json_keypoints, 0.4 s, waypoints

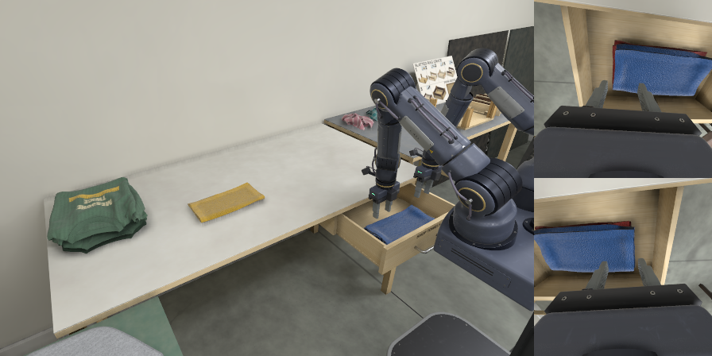R 405 -121 827, 0 7 -100, 0 -100 -7, 54. L 406 117 827, 0 -8 -100, 0 -100 8, 55. Base. Camera -249 1026 1589, 74 -45 -50, -54 -84 -3
{"right": {"points": [405.0, -130.1, 946.9, 404.5, -84.3, 829.9, 404.5, -158.4, 824.5]}, "left": {"points": [406.2, 125.9, 947.0, 406.2, 79.4, 830.3, 406.4, 153.8, 824.5]}, "base": [0.0, 0.0, 0.000]}

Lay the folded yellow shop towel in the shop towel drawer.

{"right": {"points": [405.1, -136.9, 1015.2, 404.9, -83.6, 901.5, 404.9, -157.2, 891.3]}, "left": {"points": [405.8, 134.0, 1015.5, 405.6, 79.9, 902.1, 405.8, 153.7, 891.4]}, "base": [0.2, -0.1, 0.000]}
